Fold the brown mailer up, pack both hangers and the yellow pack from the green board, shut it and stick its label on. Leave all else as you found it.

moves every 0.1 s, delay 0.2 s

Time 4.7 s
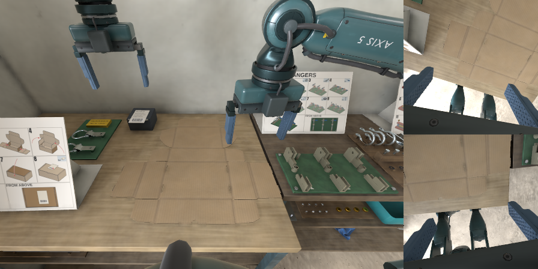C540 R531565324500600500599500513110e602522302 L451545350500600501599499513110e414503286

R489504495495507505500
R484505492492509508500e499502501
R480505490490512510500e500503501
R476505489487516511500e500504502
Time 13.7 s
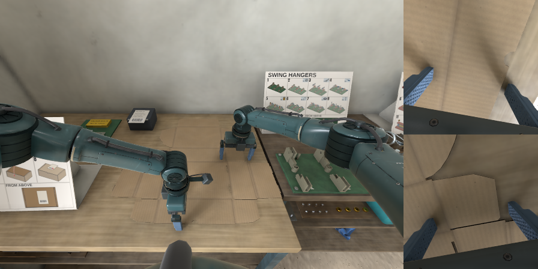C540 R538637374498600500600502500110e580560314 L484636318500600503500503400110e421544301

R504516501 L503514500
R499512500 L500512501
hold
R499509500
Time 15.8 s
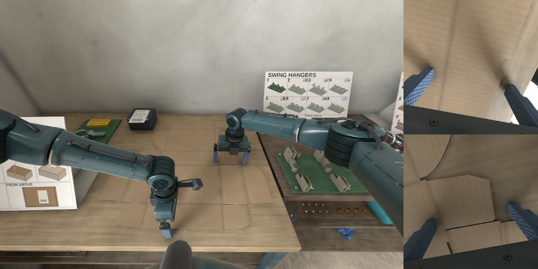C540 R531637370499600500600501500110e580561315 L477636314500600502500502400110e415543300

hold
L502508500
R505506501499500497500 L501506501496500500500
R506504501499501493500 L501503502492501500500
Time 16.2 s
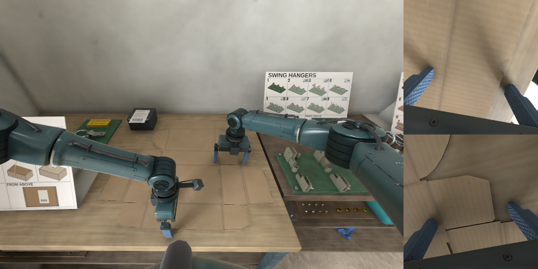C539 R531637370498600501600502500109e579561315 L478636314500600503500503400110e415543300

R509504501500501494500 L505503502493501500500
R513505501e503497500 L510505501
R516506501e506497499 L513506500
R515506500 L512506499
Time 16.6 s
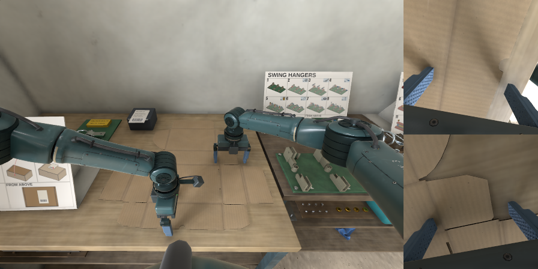C539 R532636370503600500600497499110e578560316 L478635315500600497499497400110e416543300

R511506499 L508505498497501499500
R506504499 L503504498
R504498499 L501497498
R504491499 L501491498
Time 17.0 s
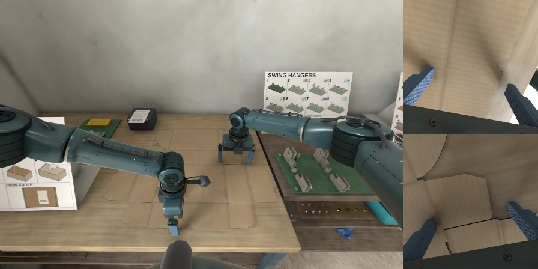C540 R536637370503600501600497499110e581560315 L482636315500600498500498400110e419544301

R502490500 L501491499
hold
L499499500
hold
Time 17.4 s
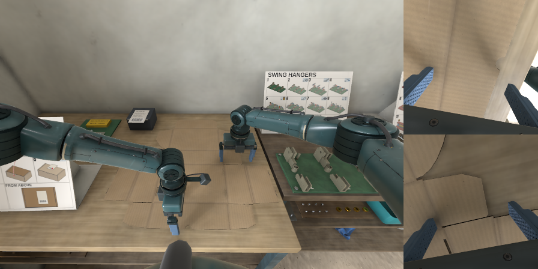C540 R537634369505600500600495499110e582558314 L483633314500600496499496400110e418543301

R499501500 L499501500
R493502502500500504500 L494503501504500500500
R488505504500499508500 L489506503508500500500
R490512503500499507500 L491512503507500500500
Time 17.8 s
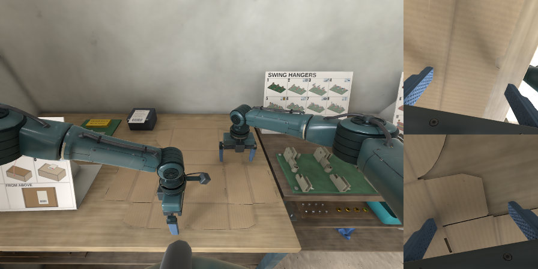C540 R537634369505600500600495499110e582558314 L482633314500600495499495400110e418543301

R496517501 L497516501
R500513500 L499513500e503506501
R501510500500500500500 Le503503501
hold
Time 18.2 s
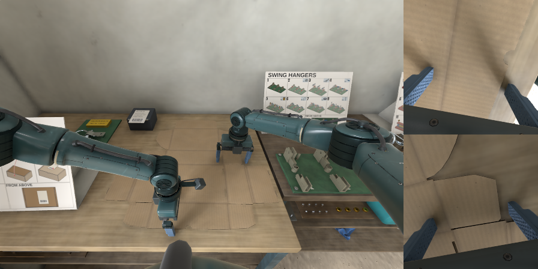C540 R534638371497600500600503500110e580561314 L479637315500600503499503400110e416544300

hold
R501506500 L500506500
R500504500 L500504501
R497504500 L500503504
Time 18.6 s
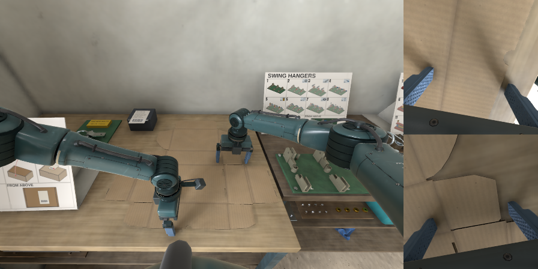C539 R534638371499600500600501500110e579561315 L479637315500600503499503400110e416544301

R494504500500500501485 L500503506500500500487
R493504500 L500503506
hold
L500503501
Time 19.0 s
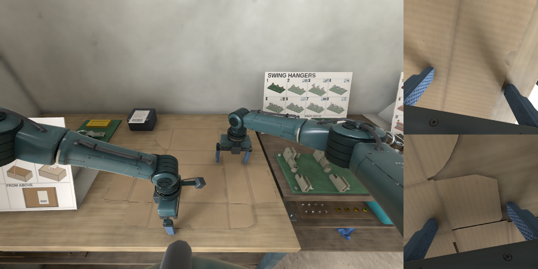C540 R533638371499600500600501499106e579561315 L479637316500600503499503400109e416544300

hold
R499505499 L500505502
R499507499 L500506502500500500491
R499508499 L500507501
L500508501499499500488
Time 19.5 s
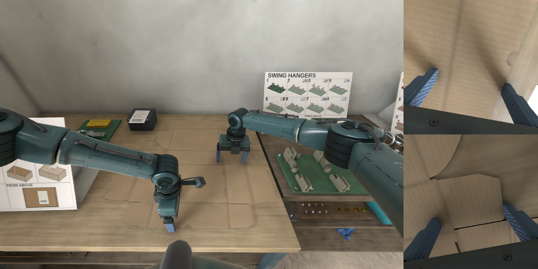C540 R532638371498600501600502499096e579561315 L479637317500600503499503400098e416544300

R498509499499500501500 L500507503496499500500
L500505504492499500500
L500503504488499500500
L500502504485499500492
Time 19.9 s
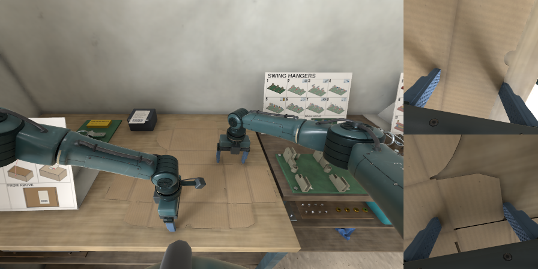C539 R532638372498600501600502499096e578562315 L479637316500600502499502400090e417544301

L500500505482499500500
L500500506480499500500
L501499507480499501500e517512505
L501498507480499500495
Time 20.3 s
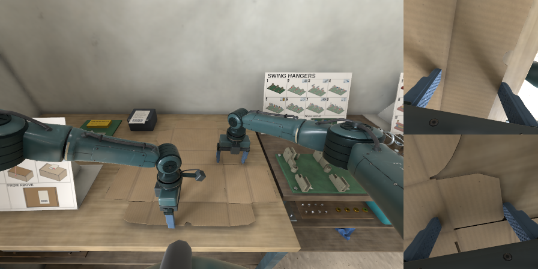C539 R532638372498600501600502499096e578562315 L479635316500599484499484401086e418547301

L501498508480499500500
R498509499499499501492 L501499508480498500500
R499509499 L501500508481498500496
R499508499499499500488 L501501508483498500511
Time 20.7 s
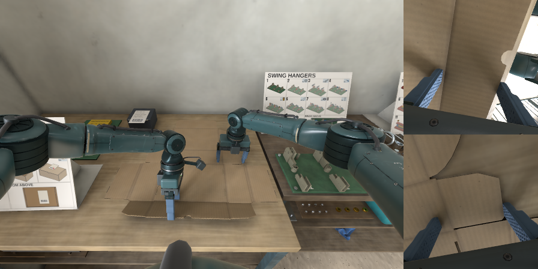C539 R532638372498600501600502499096e578562315 L479631318499590456498456410083e424551303

R498507498499499497500 L501505501495498501500
R496506498499499494500 L501509494509499500518e486491499
R496504498501499489500 L500513493517499499500e477484498
R496502498503499486494 L500515495519500499507
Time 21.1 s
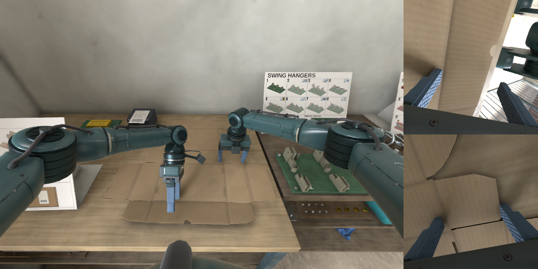C539 R533638372499600501600501499087e578561315 L479629318499579439499439421090e431556304

R495501497504499484500e481492506 L500516495518500499500
R494500497504498482495 L500516497518500499500
R493500497505498481500 L499516498518500499500
R493500497505497481500 L499516499517501499500
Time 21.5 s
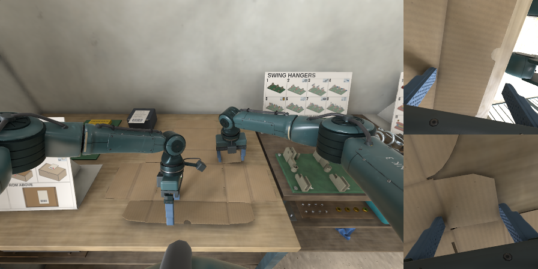C539 R533635372517598506599483499084e573558317 L479631315499593462500462407101e421548302

R492500497504497481500 L499517500517501499500
R492501497502498481496 L499516500515501499500
R492502497500498481500 L499512501508500500500e502498501
R492501498498499482511 L499509501501500500500
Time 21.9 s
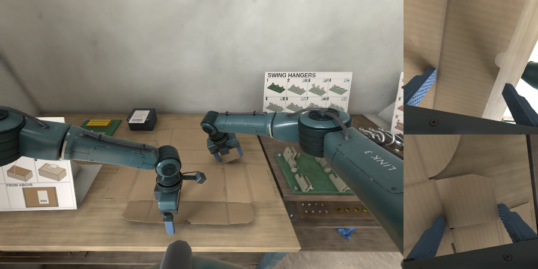C539 R532631372544589515590456498081e562556319 L479635314500600491500491400102e417543301

R496498497498500488500
R501493497499500495523
R501494498499499503500
R501497498498499509511
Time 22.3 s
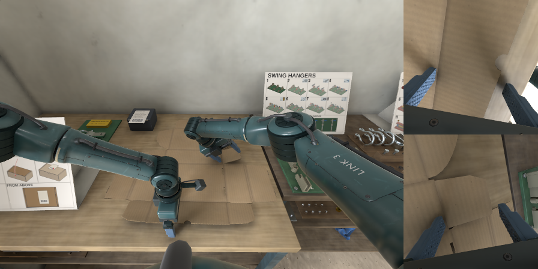C539 R530629372563576516577436498083e548558318 L479637314500600501500501400103e417542301

R505499500499500514500
R507501501500500517500e538489502
R508504501500500518500
R506506501500500518500
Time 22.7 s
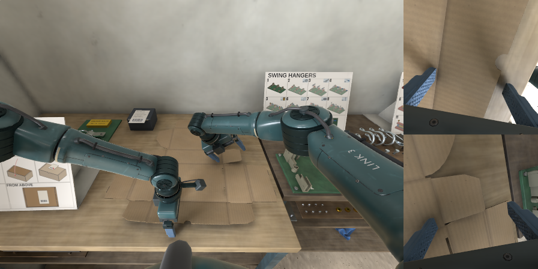C540 R532626370556581515582443500108e556554319 L480636313500600501500501400103e417542301

R505508501500500518500
R504509501500500518500
R502509501500500518500
R500509501500500518500
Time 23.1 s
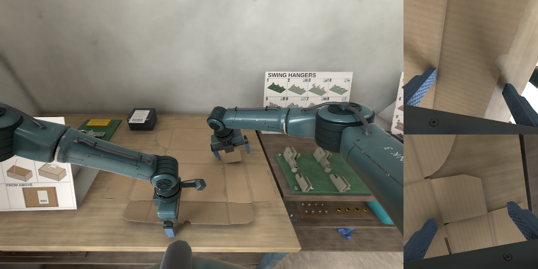C540 R534628371533593516594467500108e573553318 L479636313500600501500501400103e417542301

R499509501499500518500
R500507501500500517500
R500504501500500511500e514503494
R500502501e505498498
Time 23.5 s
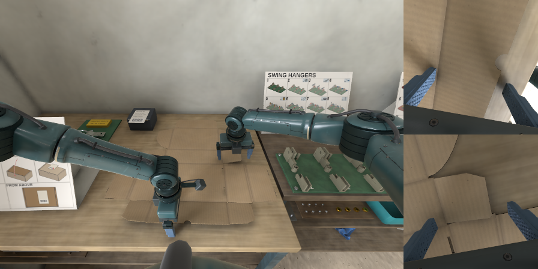C540 R535632371507599516600493500108e585556314 L479636313500600501500501400103e417542301

hold
hold
hold
hold
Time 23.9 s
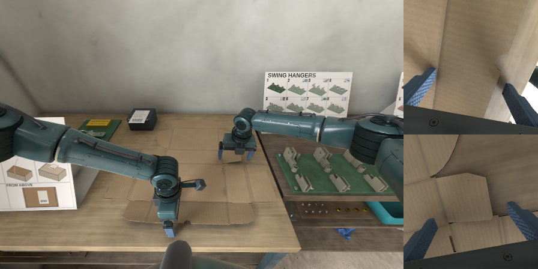C540 R535632371498599516600503500108e589556312 L480636313500600501500501400103e417542301

hold
R500502501
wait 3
R500504501500500507492
R500505501500500515482
R499503501500500519500
